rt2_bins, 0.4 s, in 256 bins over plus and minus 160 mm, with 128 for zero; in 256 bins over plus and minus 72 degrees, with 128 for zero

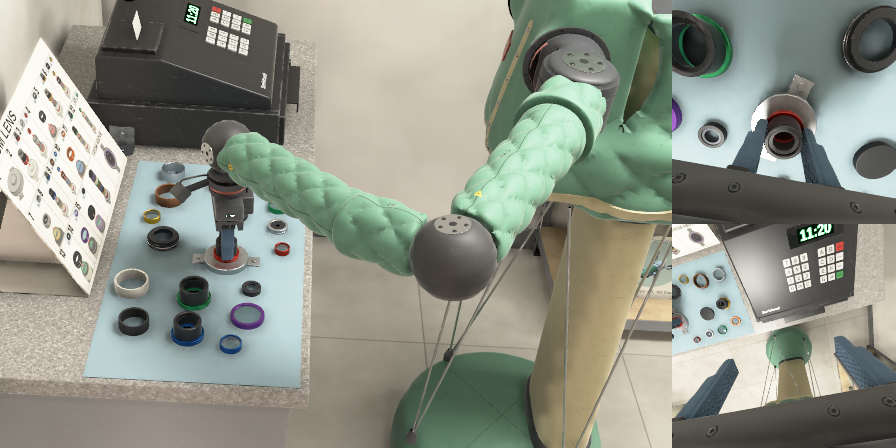R 637 -88 471, 0 0 -100, 0 -100 0, 110. L 662 382 37, 0 0 -100, 21 -98 0, 37. Camera 501 1866 1214, -2 -80 -60, -100 -4 8

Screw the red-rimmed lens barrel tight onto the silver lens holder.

0 128 128 128 128 128 128 0 128 128 128 128 128 46 182
